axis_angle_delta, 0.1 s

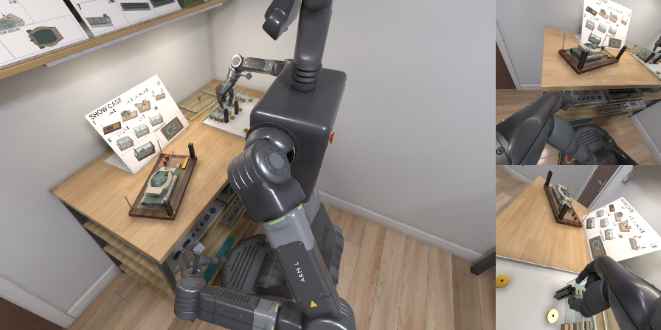R 456 -482 112, 0 0 -100, 50 87 0, 15, tips 15 26 124, 15 68 125, 6 43 74, -10 40 66, -22 39 59. L 153 257 55, -21 -72 -66, -97 9 21, 96, tips 15 12 123, 21 -106 124, 4 -106 125, -13 -107 122, -28 -104 102. Base. Camera -102 544 804, 28 -66 -70, -92 -39 1

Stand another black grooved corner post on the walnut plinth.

right position: 0.1 0.2 -0.1; thumb: 0.0 0.0 0.0; index: 0.0 0.0 0.0; middle: 0.0 0.0 0.0; ring: 0.0 0.0 0.0; little: 0.0 0.0 0.0
left position: 0.0 0.0 0.0; rotation: -0.98 0.22 -0.05 0.1
base: 0.0 0.0 0.0
